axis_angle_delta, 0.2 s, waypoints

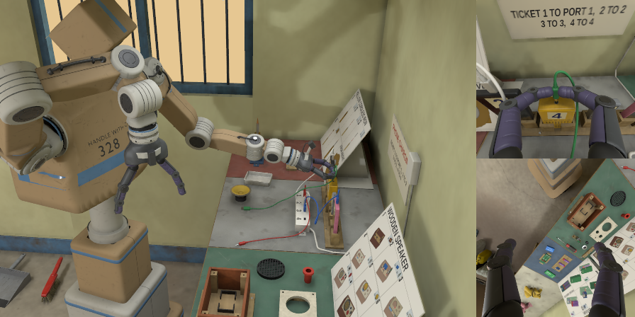R 342 -260 1251, 0 0 -100, 64 77 0, 126, tips 0 -74 146, 0 74 147. L 623 508 952, 91 25 -34, 26 -97 0, 5, tips 0 11 130, 0 -11 131. Base. Camera 858 -1056 1854, -32 82 -48, 93 36 -1

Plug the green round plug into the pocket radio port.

right position: 0.0 0.0 0.0; index: 0.0 0.0 0.0
left position: 0.1 0.0 -0.2; rotation: 0.25 -0.97 0.00 3.0; gripper: 0.0; thumb: 0.0 -0.7 -0.4; index: 0.0 1.2 -0.7
base: 0.0 0.0 0.0
